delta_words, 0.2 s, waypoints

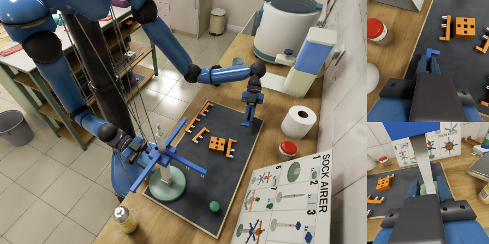R -105 679 368, 84 26 -47, -49 0 -87, 45. L 310 727 639, -13 75 -65, -94 12 32, 13. Base. Camera 1832, 0 76 65, 100 0 0

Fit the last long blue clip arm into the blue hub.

R left 1 L right 11 up 40 near 21 tipaway 1 ccw 6 tipright 11 close 13 B500500500
